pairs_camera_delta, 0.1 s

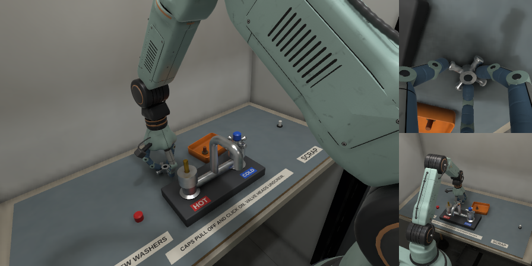R -107 107 661, 7 86 51, -58 -38 72, 40, tips 0 -36 147, 17 16 143, -18 16 143. Base. Camera 456, -8 -86 -51

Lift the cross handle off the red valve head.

position x=+0 y=-17 z=-12 rotation rx=+0.1 ry=-0.1 rz=-0.3 grip=+32 thumb thumb_x=+0 thumb_y=-10 thumb_z=-1 index index_x=+19 index_y=+6 index_z=+2 middle middle_x=-18 middle_y=+6 middle_z=+2
